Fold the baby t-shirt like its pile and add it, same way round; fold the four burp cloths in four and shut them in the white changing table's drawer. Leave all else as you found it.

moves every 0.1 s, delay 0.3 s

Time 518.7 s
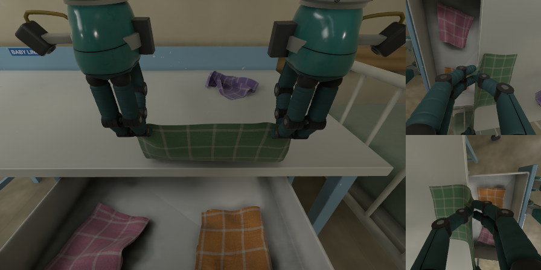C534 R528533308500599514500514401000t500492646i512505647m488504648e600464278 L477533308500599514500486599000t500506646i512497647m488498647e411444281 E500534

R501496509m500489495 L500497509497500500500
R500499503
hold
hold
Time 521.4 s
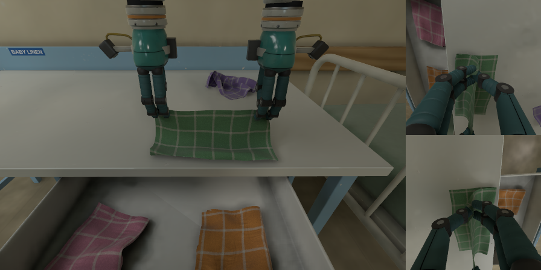C534 R530543336500600500500500400000t500493646i512505646m488504648e584471285 L478543337500600500500500600000t500506646i512497647m488498647e427459288 E500534

R500518513 L500518513
R500515509 L500515509
R500511506 L500512506
R500508504 L500509505
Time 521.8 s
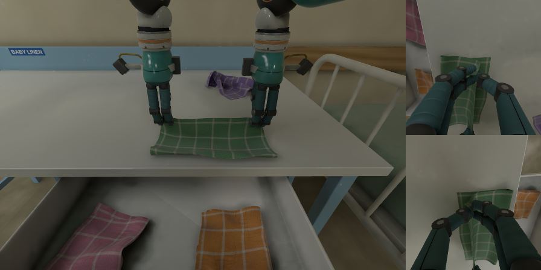C534 R530552343500600500500500400000t500493646i512505646m488504648e577477286 L478551344500600500500500600000t500506646i512497647m488498647e434468289 E500534

R500507503 L500508503
R500505502
L500501501
hold
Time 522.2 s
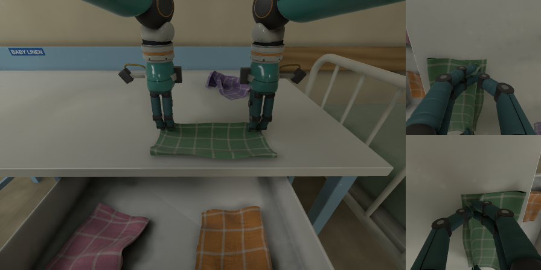C534 R530556346500600500500500400000t500493646i512505646m488504648e572480286 L478556347500600500500500600000t500506646i512497647m488498647e438473289 E500534

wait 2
Rt500511495i500493497m500491496 Lt500489495i500507497m500508496
Rt500504497i500499499m500498498 Lt500497497i500500498m500500498
Rt500497499i500505500m500506499 Lt500505499i500493499m500493499
Rt500495499i500507500m500508499 Lt500507500i500491500m500491500
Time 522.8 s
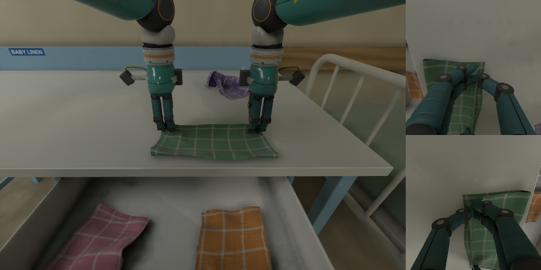C534 R530557346500600500500500400000t500493646i512505646m488504648e572481286 L478557347500600500500500600000t500506646i512497647m488498647e439474289 E500534

Rt500494500i500507500m500508500 Lt500508500i500492500m500491500
Rt500496500i500504500m500505500 Lt500504500m500495500
Rt500499500i500501500m500502500 Lt500501500i500499500
Rt500499500i500501500m500501500 Lt500501500i500499500m500498500
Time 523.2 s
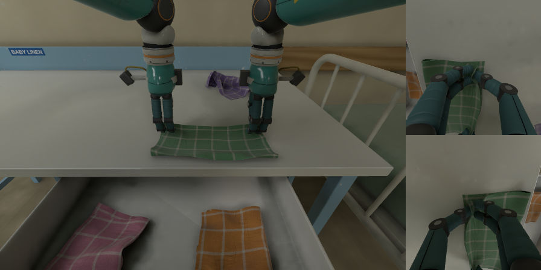C534 R530557346500600500500500400003t500489645i512510646m488509646e572481286 L478557347500600500500500600003t500511646i512491646m488491647e439474289 E500534

Rt500498500i500502500m500502500 Lt500502500i500498500m500497500
Rt500499500i500501500m500501500 Lt500501500i500499500m500499500
Rt500496500i500504500m500504500 Lt500504500i500495500m500496500
Rt500496500m500504500
hold
Rt500499500m500501500
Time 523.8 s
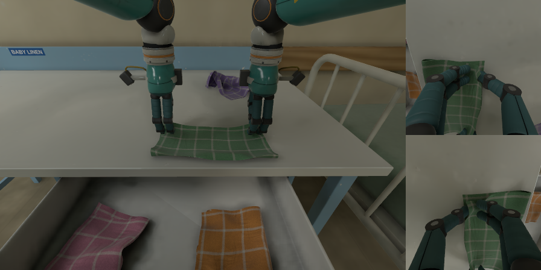C534 R530557346500600500500500400011t500485645i512513646m488513647e572481286 L478557347500600500500500600011t500515645i512487646m488486646e439474289 E500534

Rt500497500i500504500m500503500 Lt500503500i500497500m500497500
Rm500503500 Lt500503500m500497500
hold
hold
R500496501t500494500i500505500m500506500 L500496500t500506500i500495500m500494500
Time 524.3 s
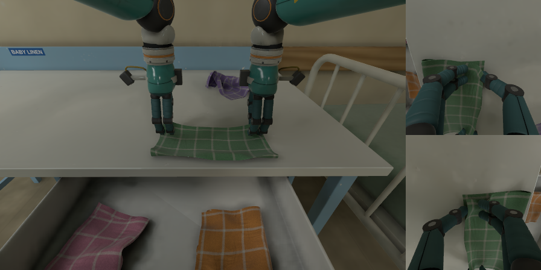C534 R530557346500600500500500400019t500481645i512517646m488517647e572481286 L478557347500600500500500600019t500519645i512482646m488483647e439474289 E500534

R500489501i500505500 L500490501
R500485502t500496500 L500485502t500504500
R500485502 L500486502
R500490501 L500490501
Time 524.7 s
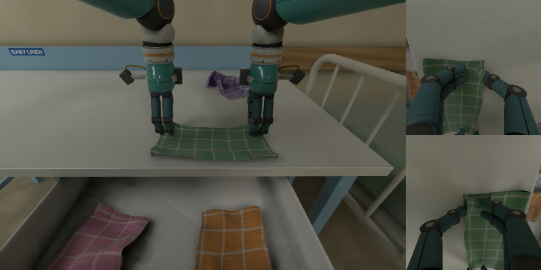C534 R530556346500600500500500400029t500476645i512522646m488522647e572480286 L478556347500600500500500600029t500524645i512478646m488478647e439473289 E500534

R500496500
L500499500
hold
hold
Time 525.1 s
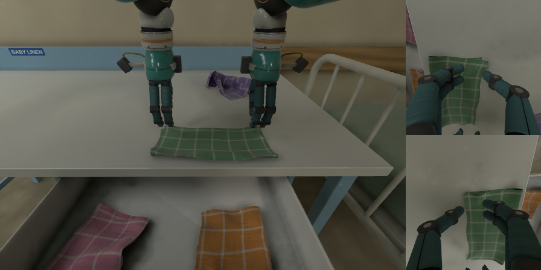C534 R530551347500600501500501400034t500474645i512525646m488525647e572477287 L478551348500600500500500600034t500526645i512476646m488475647e438470289 E500534

hold
R497499499499493500500t500495500i500505500m500505500 L497497495502500500500t500501500i500499500
R494498498499486500500t500486500i500514500m500513500 L493494490505500500500
R492497497500484500500t500479500i500521500m500521500 L490492487506500500500
R492497497500484500500t500475500i500526500m500525500 L491492486505500500500
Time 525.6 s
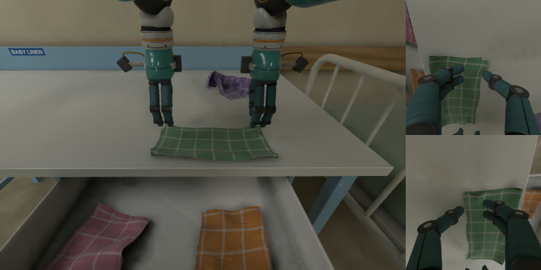C534 R530551347500600500501500400034t500474645i512525646m488525647e572477287 L478550348500600500500500600034t500526646i512476646m488475647e438470289 E500534

R493497497500483500500t500476500i500527500m500527500 L491492486505500500500
R493498497500483500500t500473499i500527499m500523500 L491492486505500500500e478481495
R492498497500484500500t500479500i500520500m500517500 L490492485505500500500e480481494
R492498496500484500500i500512499m500513499 L490491485505500500500
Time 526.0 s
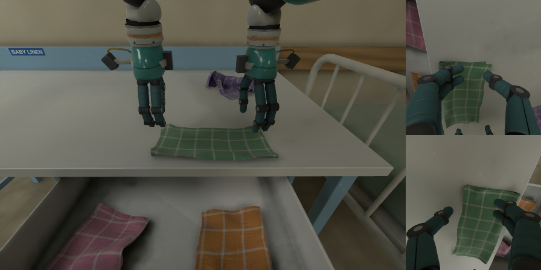C534 R527549346500600500526500403083t500449646i512549647m488549647e571477287 L474547342500600509500491600035t500527646i512475646m488475647e427463288 E500534

R492497497500484500500t500495499i500504500 L491491486505500500500
R492499496499484500500t500499500 L492494486505500500500
R491499496499484500500 L492495487505500500500
R491499497500484500500 L492496488505500500500
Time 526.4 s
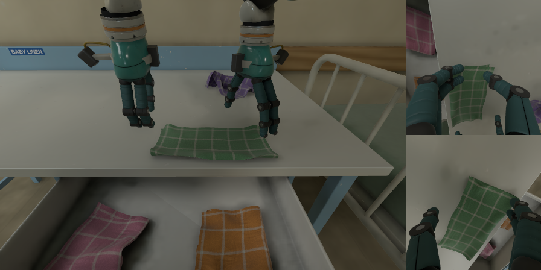C534 R523548344500600501549500413126t500425646i512574647m488572647e570476287 L470543336500598517500483598035t500527646i512475646m488475647e418455285 E500534

R491500497500485500500 L493497489505500500500
R491500497500486501500 L494498489504500500500
R490500496500486501500 L494498490504500500500
R490501496499487500500 L495498490504500500500
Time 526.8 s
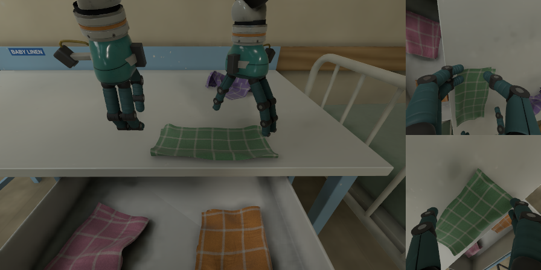C534 R519548343500600500569500427126t500424646i512574647m488574646e569476288 L467541330500597525500475597035t500527646i512475646m488475647e411451282 E500534

R489501496499487500500 L495499491504500500500
R488501496500487500500 L495499491504500500500
R488501496500486500500 L495499491504500500500
R489502496500486500500 L495499491505500500500
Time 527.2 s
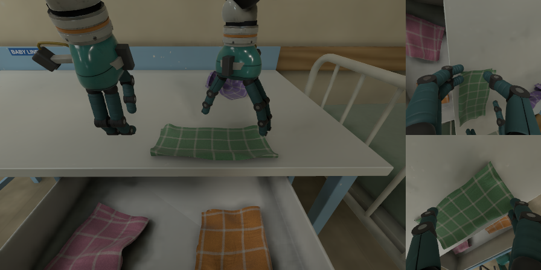C534 R515548341500600500582500443126t500424646i512574647m488574646e566476288 L464540326500595531500469595035t500527646i512475646m488475647e406449280 E500534

R489502496500487500500 L495500491505500500500e494496496
R489503497500487500500 L496499492504500500500
R490502497500487500500 L497499493504500500500
R491503497500487500500 L496500493504500500500
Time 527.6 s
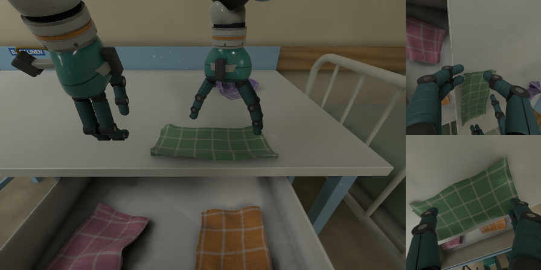C534 R510549339500600500592500461126t500424646i512574647m488574646e563476288 L462540322500592538500462592035t500527646i512475646m488475647e403448278 E500534

R492503498500486500500
R494503498500487500500
R496503499499487500500 L500500500
R497504499499487500500
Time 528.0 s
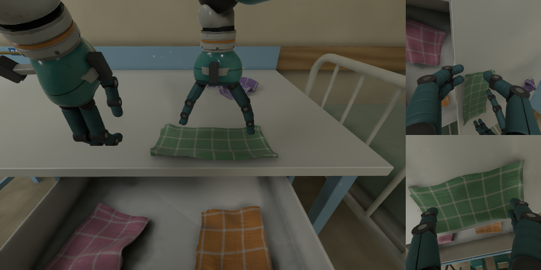C534 R505550338500600500598500481126t500424646i512574647m488574646e560477288 L461539319500590544500456590035t500527646i512475646m488475647e400447276 E500534

R498505499500492500500
R499507500
R500509500
R501510500
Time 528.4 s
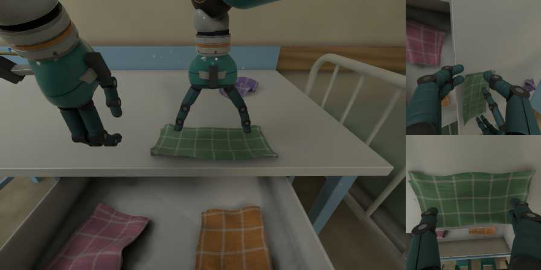C534 R504551337500600500600500500126t500424646i512574647m488574646e558477288 L460539319500590543500457590035t500527646i512475646m488475647e400447276 E500534

R500511500
R499512500
R499511500
R500509500
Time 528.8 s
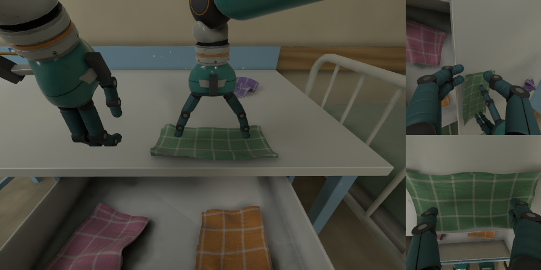C534 R504555337500600500600500500126t500424646i512574647m488574646e557479288 L460539319500590543500457590035t500527646i512475646m488475647e400447276 E500534

R501505500
Rt500502500
R500504500
hold
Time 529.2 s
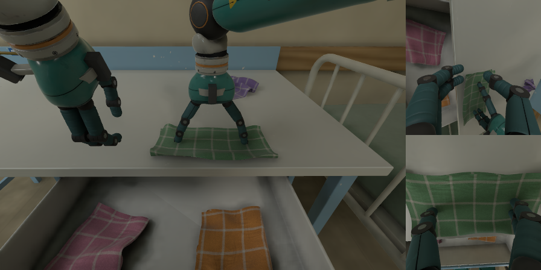C534 R503559337500600500600500500126t500423645i512574647m488574646e556482287 L460539319500590544500456590035t500527646i512475646m488475647e400447276 E500534

Rt500504501
Rm500499500
hold
Rt500505502 L500499501
Ri500498501
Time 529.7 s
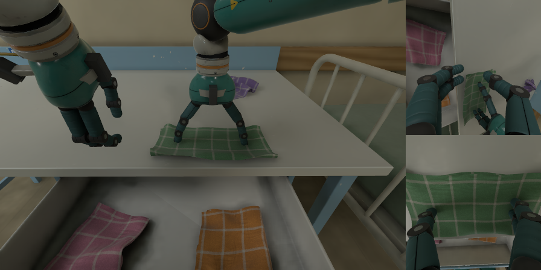C534 R503559337499600500600501500126t500423644i512575646m488575646e556482287 L460539319500590543500457590035t500527646i512475646m488475647e400447276 E500534

Rt500505503m500499501 L501499501
Rt500506503
hold
Ri500498500
R501503500500500499500
R502503500500500500500t500506503
R502503500500504500500
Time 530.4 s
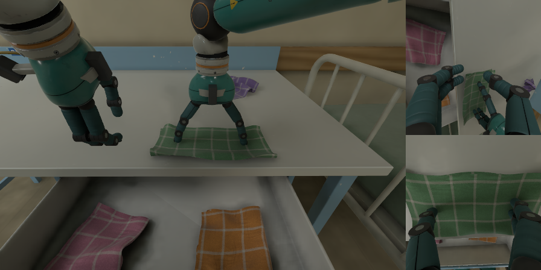C534 R503559338499600500600501500126t500424645i512574647m488574647e556482287 L461539319500590543500457590035t500527646i512475646m488475647e400447276 E500534

R501504500500511499500
R501504500500516499500
R501504500500518499500t500504501
R501504501500519499500m500499500
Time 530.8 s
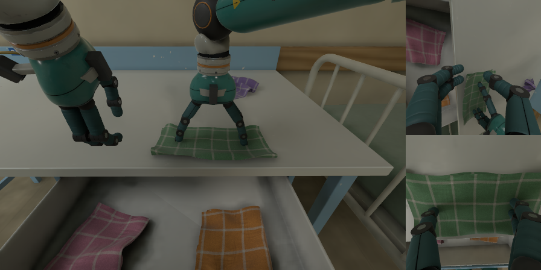C534 R503559338498600501600502496126t500426646i512573646m488574647e557482287 L461539319500590543500457590035t500527646i512475646m488475647e400447276 E500534

R501504501500519499500t500503501
R501504501500518499500t500502501i500500501m500499500
R501504501499518499500
R501504502499519499500
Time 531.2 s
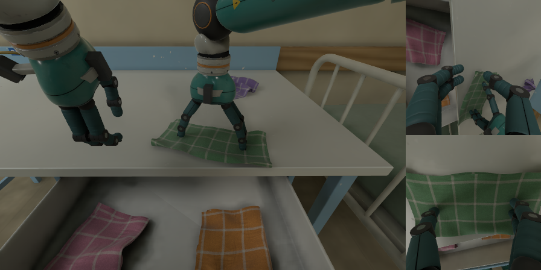C534 R503559338498600501596503470126t500427646i512573646m488574646e557482287 L461539319500590543500457590035t500527646i512475646m488475647e400447276 E500534

R501504502500519499500t500502500
R501504502500518499500
R500504502500518499500i500497501
R500503502500519499500
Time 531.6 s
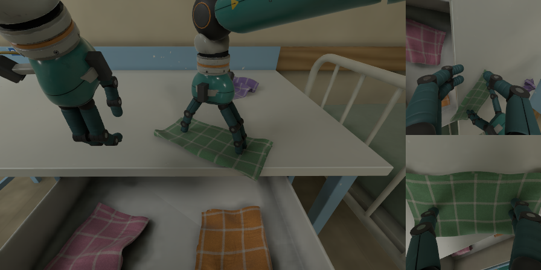C534 R503559339498600501584502446126t500426646i512575646m488574646e556482287 L461539319500590543500457590035t500527646i512475646m488475647e400447276 E500534

R500503502500519499500t500501501m500498501
R500503503500518500500i500497501
R500503503500518500500
R500503502500519500500
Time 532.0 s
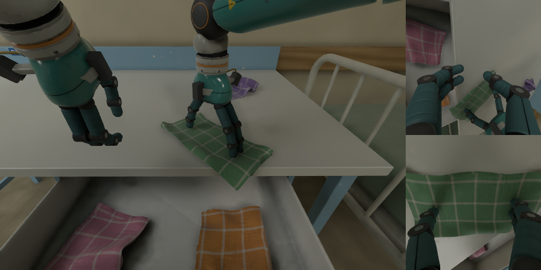C534 R503559340499600501568502426126t500426645i512575647m488575646e555483287 L461539319500590543500457590035t500527646i512475646m488475647e400447276 E500534

R500503502500519500500
R500503503500518500500
R500503503500518500500
R500503502501519500500
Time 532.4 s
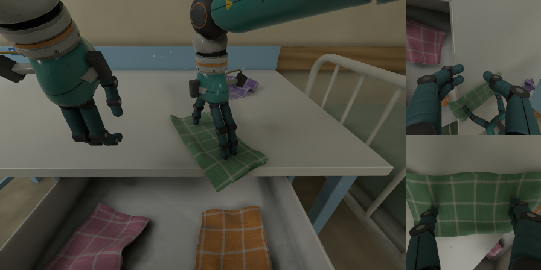C534 R503559341499600501546501411126t500425646i512574647m488574646e553483287 L461539319500590544500456590035t500527646i512475646m488475647e400447276 E500534

R500503502501519500500t500501501
R499503502500518500500 L500500500
R499503502500518500500
R500503502501514500500t500501500i500498500m500498501
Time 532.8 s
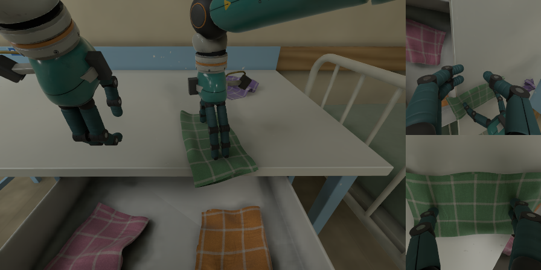C534 R503559342500600501521501402126t500426646i512574647m488574646e552483287 L461539319500590544500456590035t500527646i512475646m488475647e400447276 E500534

R500503501501508500500
hold
Rm500497501
Ri500498501
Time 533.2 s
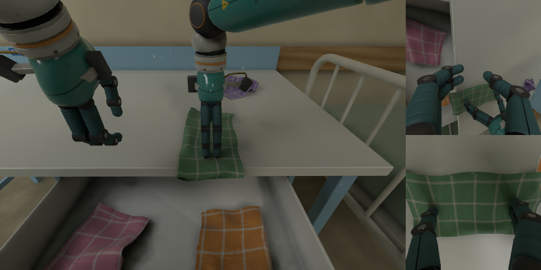C534 R503559343500600501499501400126t500425646i512574646m488575646e550483286 L461539319500590544500456590035t500527646i512475646m488475647e400447276 E500534

R500499500t500505500i500494501m500493501
R500492500m500494501
R500486500t500502500i500499500m500499500
R500483500t500504501i500497501m500498501
R501486498501500500500t500502500i500498500m500498500
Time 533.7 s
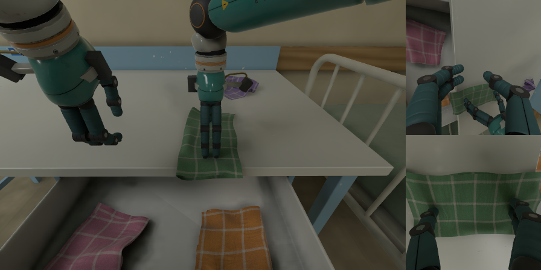C534 R503559343500600501498501400126t500427646i512572647m488573647e550483287 L461539319500590543500457590035t500527646i512475646m488475647e400447276 E500534

R503491495503500501500t500503499i500497499m500496499
R506496493504500501500t500502499i500497499
R507497492504500502500t500503499i500497499m500497499
R507496491504500502500t500503500i500495500m500495500
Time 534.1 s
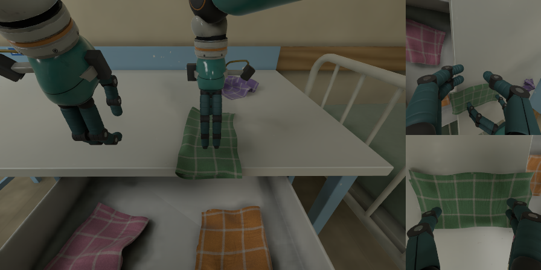C534 R503552342500600502498502400119t500432646i512567647m488569648e554479288 L461539319500590544500456590035t500527646i512475646m488475647e400447276 E500534

R508495491504500501500t500503500
R507495491504500501500t500503500i500495500m500495500
R507495491504499502500t500503500m500496500
R508495490504499502500t500503500i500495500m500495500 L503502499501500500500
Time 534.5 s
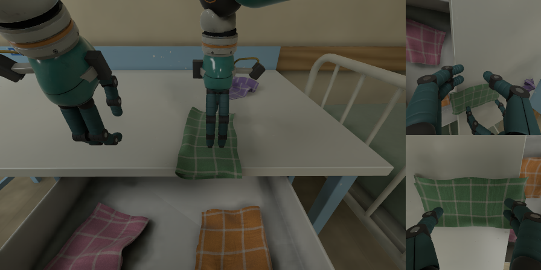C534 R506550339497600509498509400111t500435645i512563646m488564647e565477288 L461539319500590544500456590035t500527646i512475646m488475647e400447276 E500534

R508495490505500502500t500503500m500496500 L508504497502500499500
R507496490505500502500t500503500i500495500m500495500 L512505495503500498500
R506497490504500501500t500503500i500496500m500496500 L514505494504500498500
R506497490504500501500t500503500i500495500m500495500 L515505493504500499500
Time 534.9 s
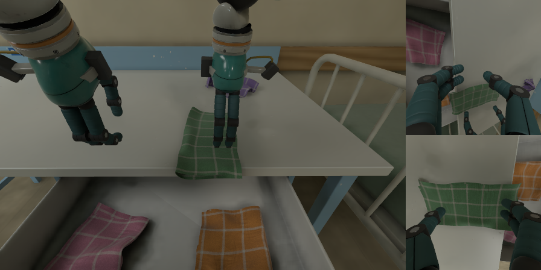C534 R509547335495599516498516401102t500439646i512558646m488558647e574475287 L461539319500590544500456590035t500527646i512475646m488475647e400447276 E500534

R505497490504500502500t500504500i500496500m500496500 L516505493504499499500
R504498489504500502500t500509500i500494500m500495500 L516505493504499498500e513507507
R503498488504500501500t500504500i500496500m500496500 L516506493503500498500e513508507
R503500487506500501500t500508500i500495500m500495500 L516505493503500499500e513510507
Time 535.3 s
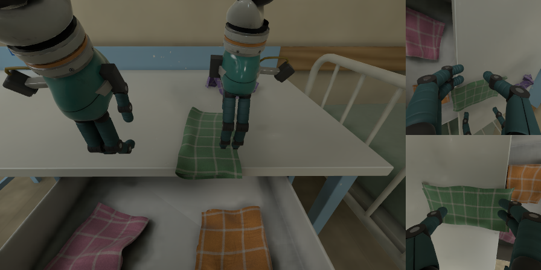C534 R512545331493597523498523403093t500443646i512553646m488553646e582473285 L467541317502587549499451587035t500527646i512475646m488475647e403451279 E500534

R502503486508501500500t500502500m500495500 L517507493503500499500e514512508
R501503484510501500500t500508500i500495500m500495500e507500497 L517506494504500498500e514511507
R501505481510501500500t500502500i500496500m500496500 L516506494504500498500
R500506479510501500500t500507500i500495500m500495500 L515506494504500499500
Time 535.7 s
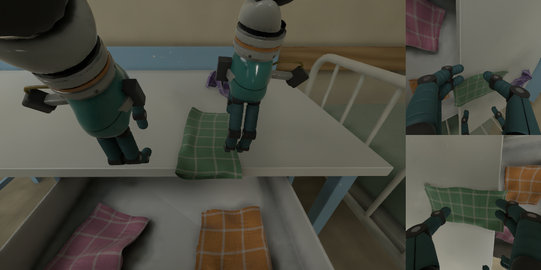C534 R513545326491595531497530405081t500450646i512547646m488548646e588473283 L474544314503585553497447585035t500527646i512475646m488475647e409455282 E500534

R500508479510501500500t500502500i500496500m500495500 L515507494504500499500
R500508481511501500500t500504500i500495500m500495500 L514507495503500498500
R500509482511501500500t500504500i500495500m500496500 L513507496503500498500
R499509485510500500500t500505500i500495500m500495500 L511508497504500499500
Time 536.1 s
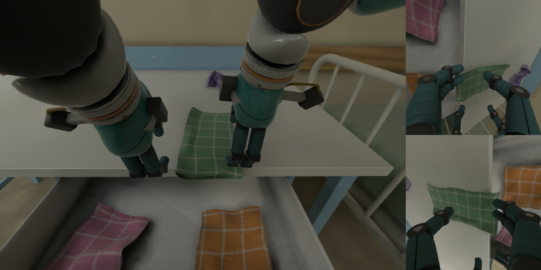C534 R514546318491589545495544411070t500455646i512542646m488542646e591475282 L481546311505581558496442581035t500527646i512475646m488475647e415460285 E500534

R499510490510500500500t500505500i500495500m500495500 L510509498504499499500
R500510494508501500500t500505500i500495500m500495500 L509509499503500499500
R499511497504501500500t500505500i500496500m500496500e495509500 L508511499501500499500e510509502
R498512499t500505500i500495500m500495500 L507512499
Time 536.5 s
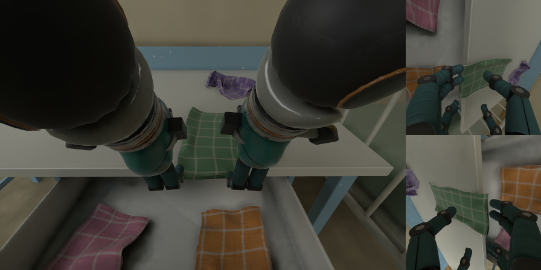C534 R513550311492581558494558419059t500461646i512537646m488537646e590482281 L487549310507578562494438578035t500527646i512475646m488475647e420467286 E500534

R498513500t500505500 L507514500
R499514500t500505500i500495500m500495500 L506514500
R498512500t500501500i500499500m500499500 L504513500
R498510500t500505499i500497500m500496500 L503511501
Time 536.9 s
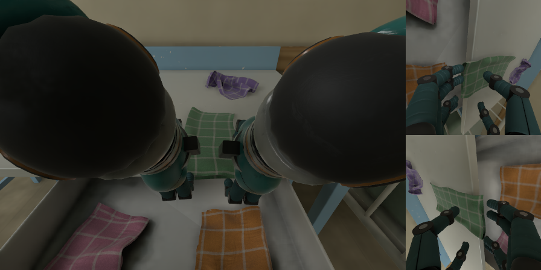C534 R513554310492576565493564424048t500466646i512531646m488532647e588487280 L491554309507576565493436576035t500527646i512475646m488475647e424471287 E500534

R499509501t500503500m500498500 L501510502
R500508503t500504499 L500508503
R500506504t500500501i500500501 L500507504
R499505504t500500501i500499500m500499500 L501507504
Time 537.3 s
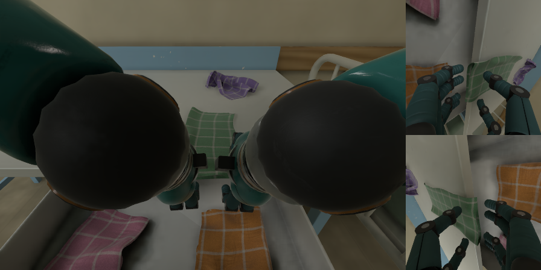C534 R512560310492576564493564423040t500471646i512528646m488528647e587490280 L493559310507576564493436576035t500527646i512475646m488475647e427476287 E500534

R499505504t500499500 L501506504e503501500
R500504503 L500504502e503499501
Rt500501499 L500502501
Rt500501500
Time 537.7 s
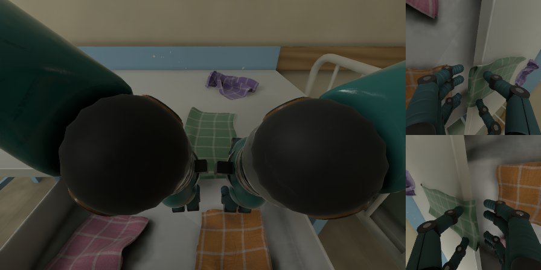C534 R512563311492576564493564423036t500473646i512527647m488526646e587492279 L493563311507576564493436576035t500527646i512475646m488475647e427479287 E500534

hold
Rt500502500
Ri500499500m500499500 L500499500t500498500i500501500m500501500
R501500501t500505499i500496499m500496499 L500499501t500494498i500503499m500504499
R501499502t500505500i500495500m500496500 L500498502t500499500i500500501m500501500
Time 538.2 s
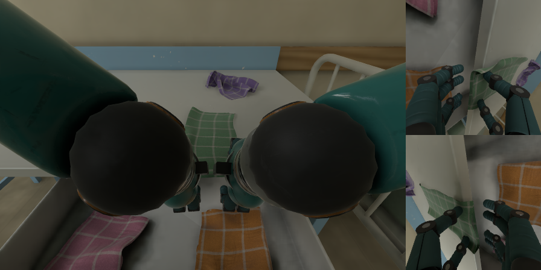C534 R512563312492576564493564424037t500472645i512526646m488526646e587492279 L493564312507576564493436577035t500527646i512475646m488475647e428478287 E500534

R501499503t500505500 L500498502t500497500i500502500m500503500
R500499502t500505500i500496500m500496500 L500498502
R500499502t500505500i500497500m500497500 L500498502t500496500i500505500m500504500
R500499502t500505500i500496500m500496500 L500498502t500496500m500505500
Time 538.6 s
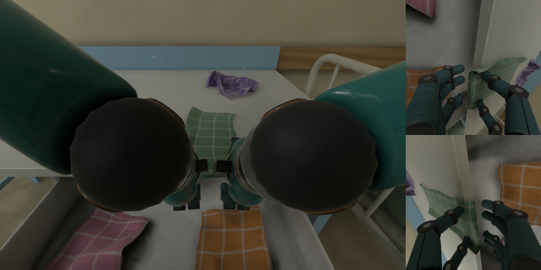C534 R512563312492576564493564424031t500474645i512522646m488522646e587492279 L493563312507576564493436576031t500524645i512476646m488477646e428478287 E500534

R501498501t500505500m500497500 L500498501t500496500i500504500
R501498500t500505500i500496500m500496500 L500498501t500496500i500505500m500505500
R500498500t500502499i500499500m500500501 L500497500t500496500i500505500
R500498500t500506498i500496499m500497499 L500497500t500496500i500505500m500505500
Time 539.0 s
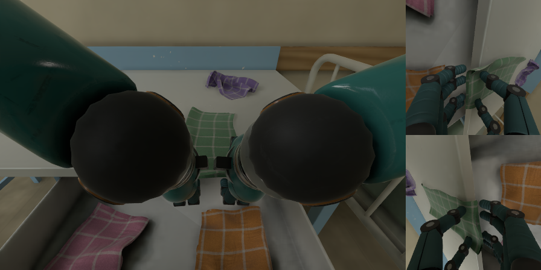C534 R512562313492576564493564424023t500479646i512518646m488519646e587491280 L493562313507576564493436577022t500520645i512480646m488481646e428477287 E500534

R500497500t500510497i500494498m500493498 L499497500t500496500i500505500m500505500
R500496501t500511496i500492497m500492497e499494502 L499497500t500496500i500505500m500505500
R500495501m500493498 L500496501t500496500i500505500m500505500
R500496500t500505498i500495499 L500496501t500496500i500505500m500505500
